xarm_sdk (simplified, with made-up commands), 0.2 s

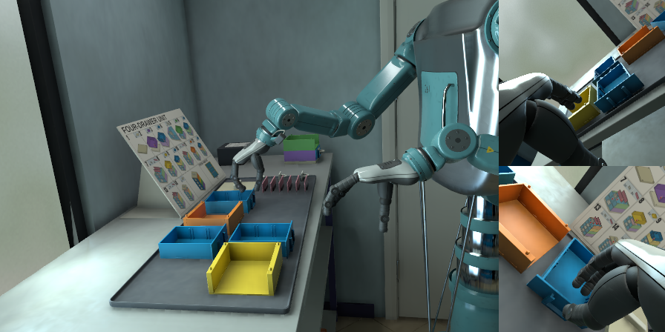R 607 -90 863, 0 0 -100, 99 -16 0, 24, tips 15 27 124, 21 66 125, 4 66 125. L 388 243 883, 42 0 -91, -91 0 -42, 96, tips 15 12 123, 21 -106 124, 4 -106 125. Base. Camera 550 993 1184, 5 -97 -23, -100 -2 -9
right.set_servo_cartesian([607.4, -90.5, 862.8, 179.8, 0.0, 80.9])
right.set_gripper_position(212)
right.move_thumb(14.8, 27.0, 124.4)
right.move_index(21.1, 66.0, 125.1)
right.move_middle(3.9, 65.9, 125.2)
left.set_servo_cartesian([387.8, 243.1, 882.7, -155.1, 0.2, -89.9])
left.set_gripper_position(850)
left.move_thumb(15.2, 12.0, 123.1)
left.move_index(21.2, -105.7, 124.2)
left.move_middle(4.1, -106.2, 125.3)
base.move(0.0, 0.0, 0.0)

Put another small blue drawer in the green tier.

right.set_servo_cartesian([606.8, -91.2, 845.6, 179.7, 0.0, 80.9])
right.set_gripper_position(213)
right.move_thumb(15.0, 27.8, 123.8)
right.move_index(21.1, 66.1, 125.0)
right.move_middle(3.9, 66.1, 125.3)
left.set_servo_cartesian([387.9, 243.1, 882.7, -155.1, 0.2, -89.9])
